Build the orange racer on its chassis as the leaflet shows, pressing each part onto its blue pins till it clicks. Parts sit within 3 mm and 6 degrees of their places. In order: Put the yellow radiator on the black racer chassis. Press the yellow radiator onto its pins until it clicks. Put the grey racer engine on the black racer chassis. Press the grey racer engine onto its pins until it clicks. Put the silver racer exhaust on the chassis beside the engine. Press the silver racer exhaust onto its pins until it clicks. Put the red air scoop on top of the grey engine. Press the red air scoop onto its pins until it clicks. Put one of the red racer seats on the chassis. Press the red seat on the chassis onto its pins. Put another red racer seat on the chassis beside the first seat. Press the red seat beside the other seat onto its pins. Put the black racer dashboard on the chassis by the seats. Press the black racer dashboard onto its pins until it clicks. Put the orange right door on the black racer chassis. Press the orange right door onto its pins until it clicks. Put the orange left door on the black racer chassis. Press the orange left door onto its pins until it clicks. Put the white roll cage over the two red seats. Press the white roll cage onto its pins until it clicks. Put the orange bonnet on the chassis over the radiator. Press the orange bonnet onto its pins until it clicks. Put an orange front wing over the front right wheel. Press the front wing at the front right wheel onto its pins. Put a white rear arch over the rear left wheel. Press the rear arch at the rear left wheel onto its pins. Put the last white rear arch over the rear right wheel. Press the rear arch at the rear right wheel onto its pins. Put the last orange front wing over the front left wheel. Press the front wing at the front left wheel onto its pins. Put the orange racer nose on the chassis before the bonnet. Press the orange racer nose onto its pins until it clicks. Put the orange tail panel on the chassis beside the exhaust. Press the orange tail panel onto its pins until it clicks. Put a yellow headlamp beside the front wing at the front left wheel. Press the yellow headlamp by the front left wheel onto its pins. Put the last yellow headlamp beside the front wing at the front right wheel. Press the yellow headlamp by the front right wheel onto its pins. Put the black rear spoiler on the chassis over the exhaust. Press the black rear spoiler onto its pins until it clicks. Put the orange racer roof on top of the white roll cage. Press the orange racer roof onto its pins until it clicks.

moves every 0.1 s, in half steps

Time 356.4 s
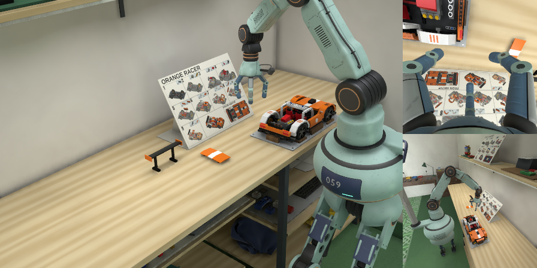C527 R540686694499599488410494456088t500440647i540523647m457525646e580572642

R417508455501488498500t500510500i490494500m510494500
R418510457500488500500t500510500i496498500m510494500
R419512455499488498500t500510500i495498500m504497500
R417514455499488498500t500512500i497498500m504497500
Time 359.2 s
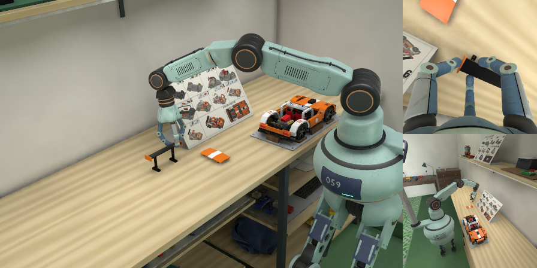C527 R468711653513598488432500427037t500473647i523513647m477513647e537619631

Rt500502499i496498498m504498498
R500502500t500503498i493496497m507496497
hold
Rt500504499i493497498
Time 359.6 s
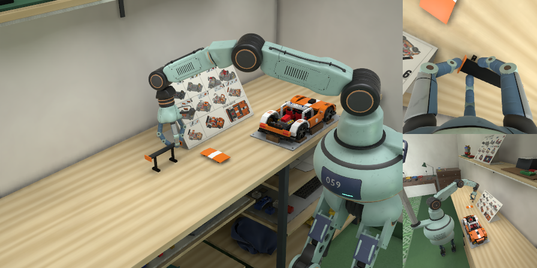C527 R468711652513598488432500427035t500474646i522512646m478512646e537619631

R500496500
R500480500
R500464500
R500458500m506498499
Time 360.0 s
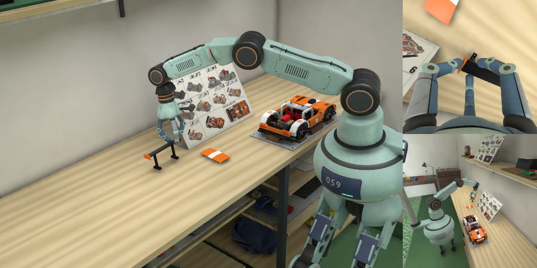C527 R468706652513598488432500427033t500476646i521513646m479511646e537617631

R499460502
R500476500
Rt500504499i495496498m505498498
Rt500503499i497498499m503498499
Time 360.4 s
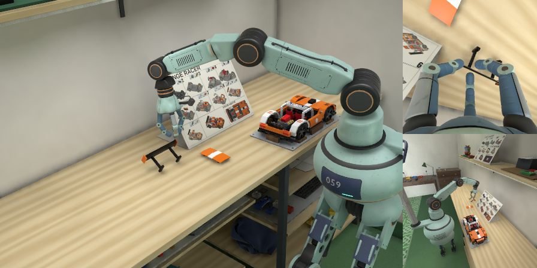C527 R468701652513598488432500427023t500479645i516510644m484510644e538615631

Rt500500501i502501502m498501502
Rt500500501i500500501m500500501
Rt500498502i503501502m497501502
Rt500499501i502501501m498501501
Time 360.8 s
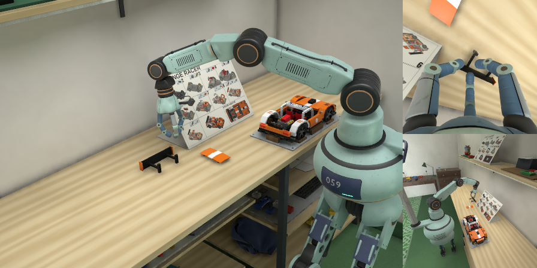C527 R468701652513598488432500427025t500478647i517510646m483510646e538615631

hold
hold
R494502498499484504500t500496500i504502500m496502500
R486506496498464508500
R479510494499448510500i503502500
